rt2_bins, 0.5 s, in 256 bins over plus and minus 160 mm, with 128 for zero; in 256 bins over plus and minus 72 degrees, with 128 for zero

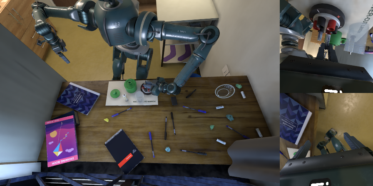R 315 -282 202, 1 0 -100, -65 -76 -1, 110. L 261 293 96, -10 -86 -49, 99 -11 -1, 13. Base. Camera 633 494 839, -36 -26 -90, -43 90 -9

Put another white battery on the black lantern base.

0 128 128 128 128 128 128 0 127 118 126 128 128 128 255 128 128 128
